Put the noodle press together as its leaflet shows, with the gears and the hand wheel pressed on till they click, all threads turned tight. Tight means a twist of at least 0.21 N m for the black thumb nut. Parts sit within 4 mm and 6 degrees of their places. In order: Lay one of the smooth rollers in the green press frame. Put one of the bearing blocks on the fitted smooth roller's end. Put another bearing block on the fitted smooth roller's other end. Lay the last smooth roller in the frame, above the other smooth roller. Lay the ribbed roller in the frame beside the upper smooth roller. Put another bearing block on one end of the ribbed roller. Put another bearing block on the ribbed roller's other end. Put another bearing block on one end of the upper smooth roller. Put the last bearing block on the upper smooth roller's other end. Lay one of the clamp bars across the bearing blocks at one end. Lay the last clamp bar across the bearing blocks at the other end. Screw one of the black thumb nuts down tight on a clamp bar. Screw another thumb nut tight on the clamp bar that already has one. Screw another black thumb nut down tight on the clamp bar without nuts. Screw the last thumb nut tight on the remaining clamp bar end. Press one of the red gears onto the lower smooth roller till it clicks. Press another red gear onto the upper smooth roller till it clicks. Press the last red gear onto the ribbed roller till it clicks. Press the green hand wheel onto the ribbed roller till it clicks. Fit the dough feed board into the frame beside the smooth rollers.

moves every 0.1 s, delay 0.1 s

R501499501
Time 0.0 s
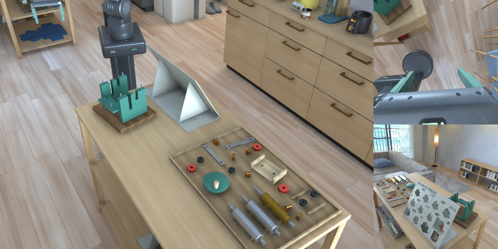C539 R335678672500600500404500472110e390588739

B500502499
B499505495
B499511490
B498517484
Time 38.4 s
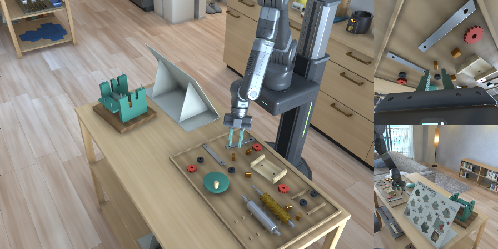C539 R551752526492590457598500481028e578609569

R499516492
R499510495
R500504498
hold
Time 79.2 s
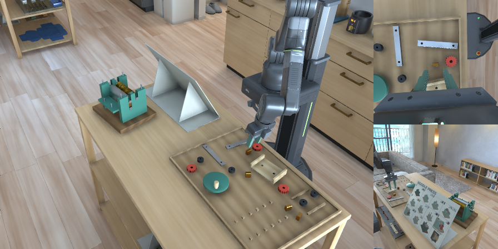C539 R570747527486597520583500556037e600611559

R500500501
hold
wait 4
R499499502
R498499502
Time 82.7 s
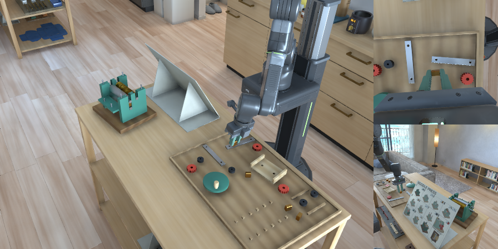C539 R548750534488598518582500557021e585614560

R443478514498499500500
R443478516499498500500
R443478518499498499500
R443479519
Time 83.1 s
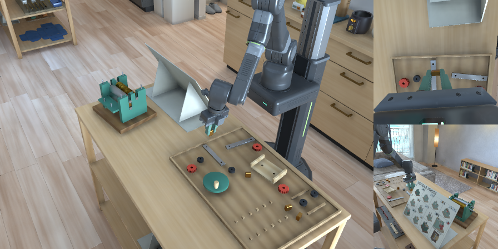C539 R523740539490598515581500558021e573611570

R444480522499499500500
R445481524499499500500
R445482526499499500500
R446483528499498500500
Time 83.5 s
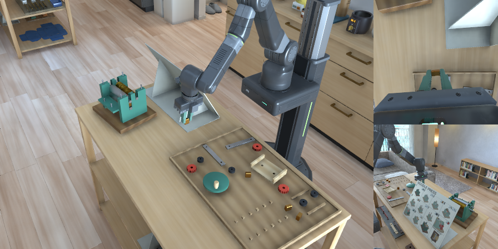C539 R498732548491599513580499560021e561612578

R447484530
R448484533500499501500
R449485535501499501500
R450487538501498501500
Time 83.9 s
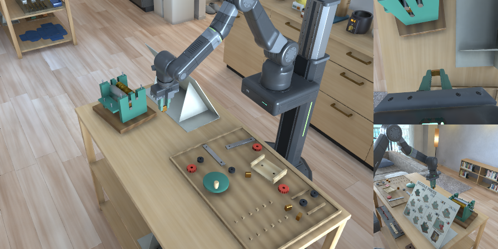C539 R475725561491599512579500561021e550615585

R452488540501498501500
R454489542501499502500
R456490544502499502500
R457492546502498502500
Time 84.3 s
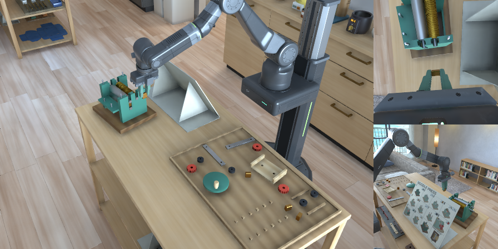C539 R453720578490599513578500563021e539621593

R459493548502498502500
R461495550502499502500
R463496550502499502500
R466498548502499502500
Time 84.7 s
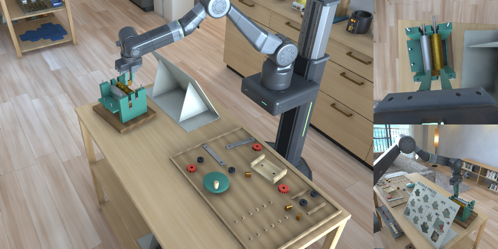C539 R434717599487598515576500565021e528628602

R469499544502498503500
R475503535502499502500
R483506525502499502500
R492508513
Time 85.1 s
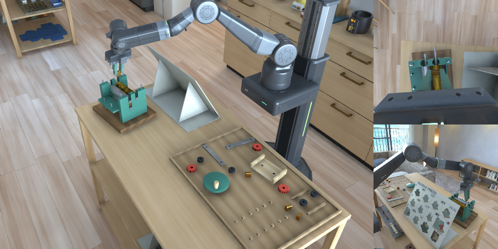C539 R420718618485597517575500566021e519638610

R498507504
R501505500
hold
hold
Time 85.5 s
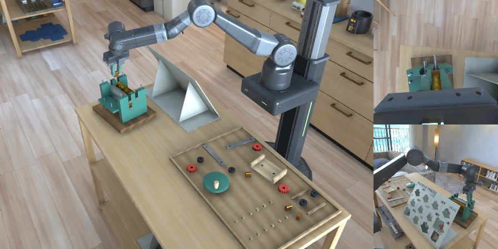C539 R418721621484597518574500567021e517641612

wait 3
R502498499
R502498498
hold
hold
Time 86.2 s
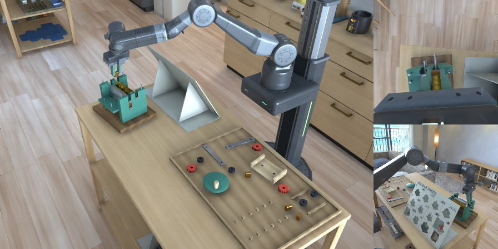C539 R418721621484597518574500567021e517641612

R502499500
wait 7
R501502500
R501504500500501499500
R501505500
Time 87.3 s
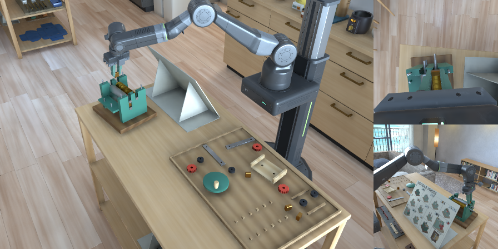C539 R418722621484597518574500567021e517641611

R501504500
R501504500
R501504500
R502504499
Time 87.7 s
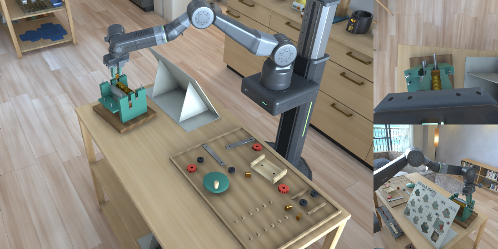C539 R418725621485597518575499566021e516643611

R502504499
hold
hold
hold
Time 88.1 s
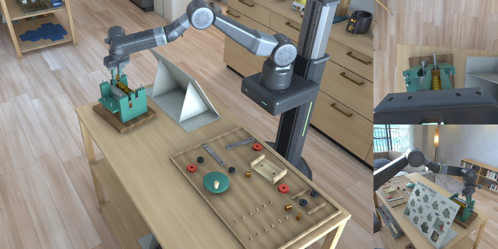C539 R418726621485597518575499566021e516644611

R502499500500500500510
hold
hold
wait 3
R503487497
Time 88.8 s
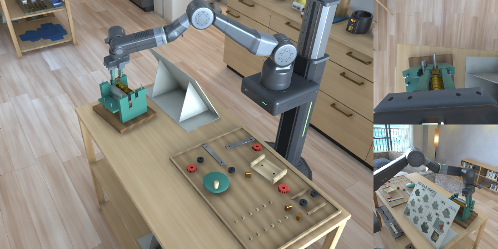C539 R418726621485597518575499566031e516644611

R508477491500499500500
R519480475499496500500
R530490459499492499497
R536496449498490498500
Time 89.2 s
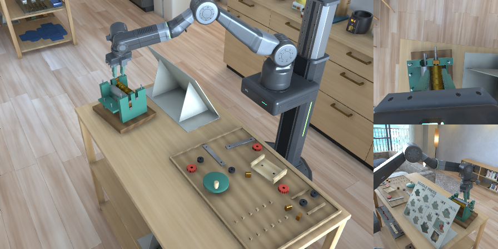C539 R421720616484597517573500568031e520637609

R538498447498490497500
R540500447498490497500
R542501447497490497500
R543502448497490497500
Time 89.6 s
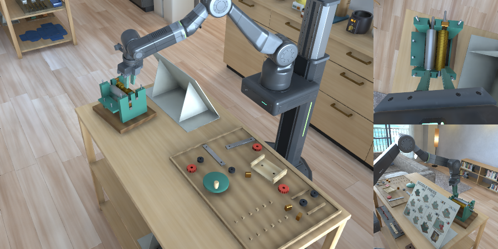C539 R437720594485598513562499579028e530626600

R544503449498490497500
R546504451499491498500
R547504453499491498500
R548505454498491497500
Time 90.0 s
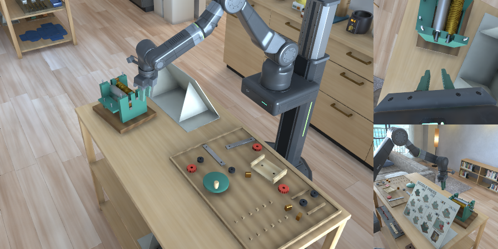C539 R459721569487599508548499588028e542619591

R549507455498491497500
R550508457498492497500
R551508458499492497500
R552508460499492498500
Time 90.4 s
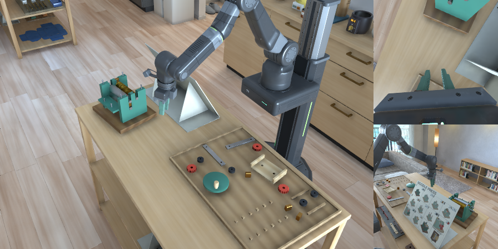C539 R481725549491599504536500593028e552614583

R553510461499492498500
R553510462499493498500
R553510463499493497500
R555511464499493497500
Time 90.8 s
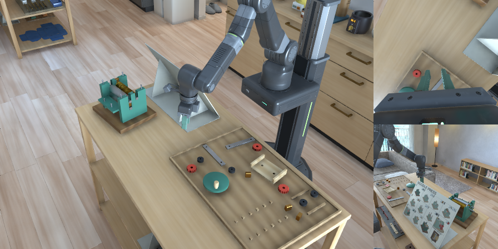C539 R504729532493600502525499597028e563612575

R555512465499493498500
R555512466499493498500
R555512468499494498500
R556513469499494498500
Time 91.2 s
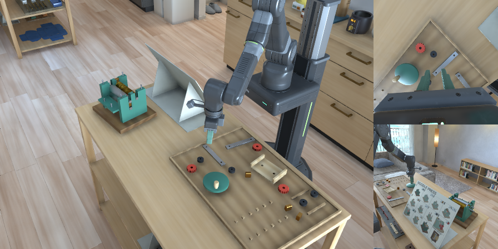C539 R525734518495600501516499599028e574613567

R555513470499494498500
R553513471499495498500
R549513473499495498500
R540512479500495498500
